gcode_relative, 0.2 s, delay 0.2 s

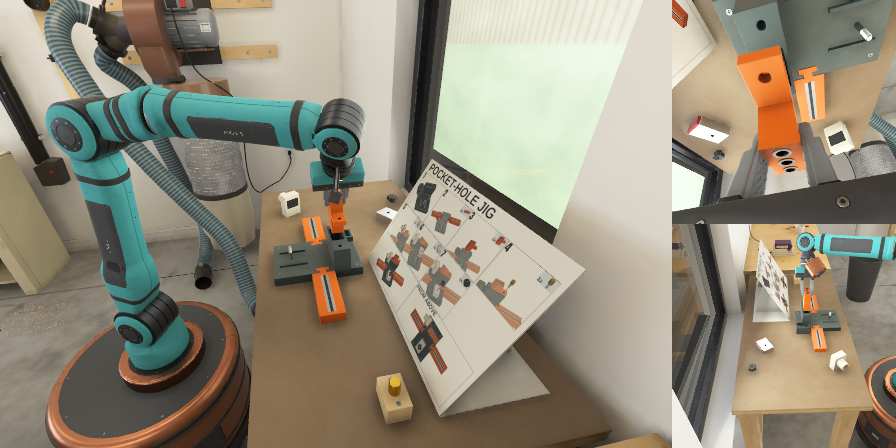R 670 -26 180, -8 50 -86, -99 -16 -1, 29. Camera 684 -712 512, -2 86 -50, 100 0 -4

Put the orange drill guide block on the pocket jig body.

G91 G1 X-0.5 Y0.0 Z-0.3 A0.0 B0.0 C0.0 S0.0
